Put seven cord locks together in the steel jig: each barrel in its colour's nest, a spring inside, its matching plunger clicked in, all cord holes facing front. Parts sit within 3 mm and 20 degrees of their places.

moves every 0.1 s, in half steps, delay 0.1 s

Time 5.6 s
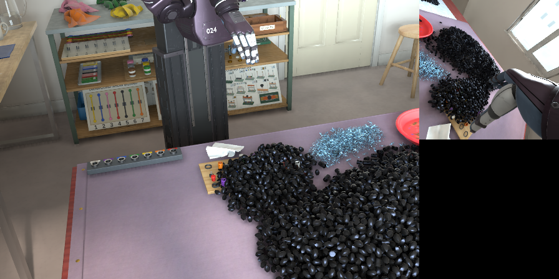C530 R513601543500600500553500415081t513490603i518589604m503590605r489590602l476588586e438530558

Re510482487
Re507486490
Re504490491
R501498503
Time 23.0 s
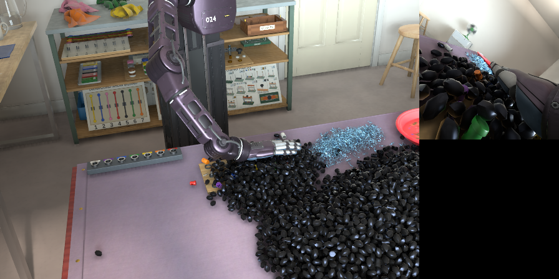C530 R533680531549587512584450520025t547587562i522621582m504629586r485622581l466604570e457606547

R501432503
R501424503500502500500
R501432503502512505500
R499448502505524509500
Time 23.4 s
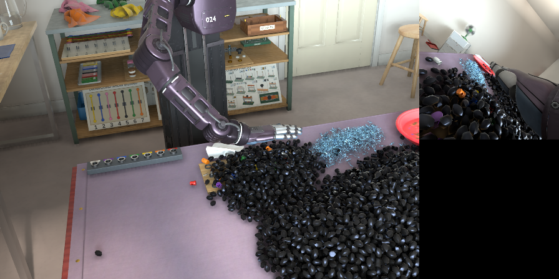C530 R533667531548587511586451517025t547587562i522621582m504629586r485622581l466604570e449596543

R497460503506532511500
R495464502505534513500
R492466503505534513500
R488468502505534513500
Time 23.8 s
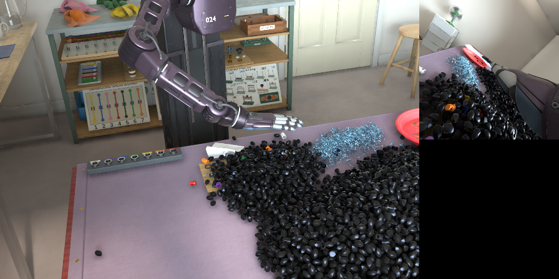C530 R531659531542591504591459494025t546587562i522621582m504629586r485622581l467604570e440591542

R484472502505534513500
R480474500505534513500
R476478501507534514500
R474482500505534513500
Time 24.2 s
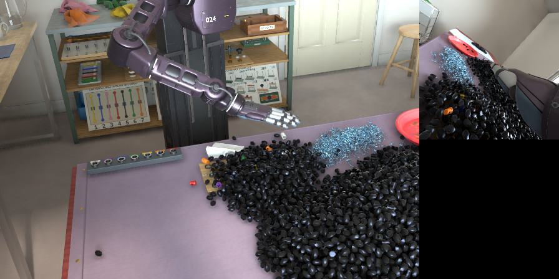C530 R527654531533594499590468470025t546587562i522621582m504629586r485622581l467604570e432591545

R472486499505534513500
R472490499505534513500
R470494498505534513500
R470496498505536513500
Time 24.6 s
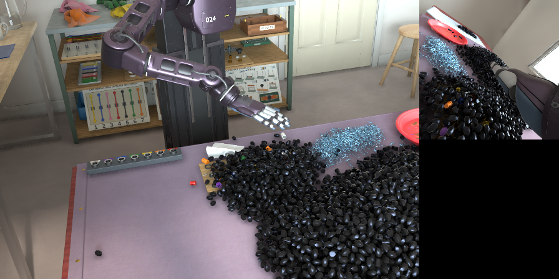C530 R521652530524597496583478448025t546587562i522621582m504629586r485622581l467605570e427593547

R470498498505534513500
R470498498507534514500
R471498496507534514500
R470500498505534515500
